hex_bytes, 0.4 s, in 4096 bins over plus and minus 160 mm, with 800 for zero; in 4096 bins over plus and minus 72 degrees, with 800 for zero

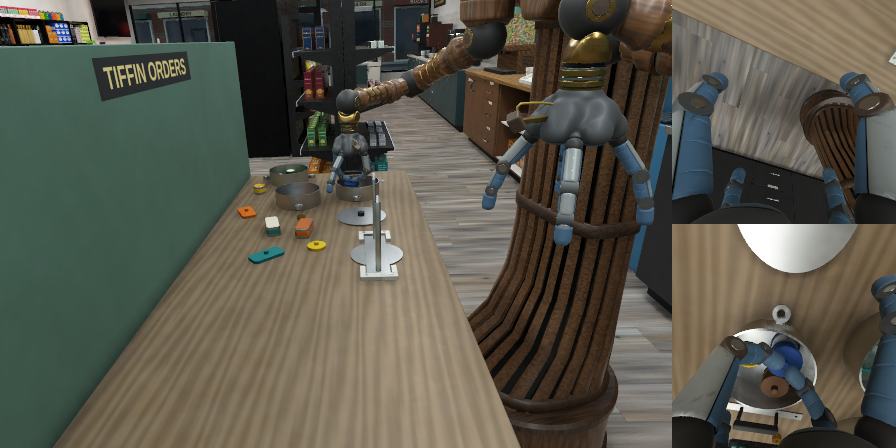R 34 476 1562, 1 100 0, -83 1 56, 6, tips 0 -12 162, 139 0 161, 0 14 162, -140 0 160. L 344 259 666, 0 100 0, -91 0 41, 195, tips 0 110 179, 110 0 179, 0 -110 179, -110 0 179. Base. Camera 537, -2 38 93, 100 5 0

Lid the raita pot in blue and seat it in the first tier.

7FC7FF907800800800FFF800800800800800800800800800800800800800800800800800800000800800800800800800800800800800800800800800800
